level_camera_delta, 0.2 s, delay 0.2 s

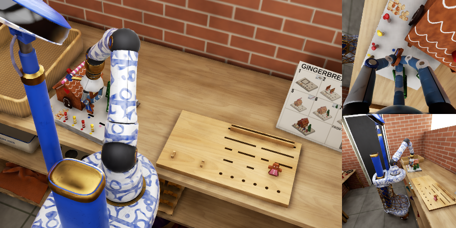R -295 1302 1329, -20 98 5, 48 5 88, 4, tips 0 -15 147, 7 4 145, -6 4 145. Base. Camera 2216, 2 72 70, 100 -3 0

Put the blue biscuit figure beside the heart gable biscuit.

R503504502498501503496t500514493i495492496m506489494 B500500500
